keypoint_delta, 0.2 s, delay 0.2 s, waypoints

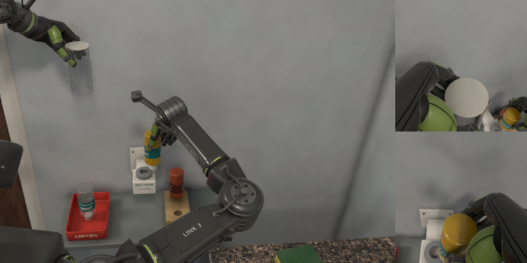R -101 648 988, -38 92 11, 29 1 96, 42, tips 16 17 125, 21 75 126, 4 74 125, -12 68 122, -27 70 109. L -296 385 978, 58 82 -4, -6 -1 -100, 51, tips 15 -13 124, 21 -79 125, 3 -78 125, -13 -70 121, -27 -72 109. Camera 926, 2 52 85, 100 -4 0

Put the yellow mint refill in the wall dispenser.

R473510510504500509492500483t500515498i499489498m500495499r500500500l500500500 L501500500498500514497500485t503463490i500524495m501515496r500500501l500500500
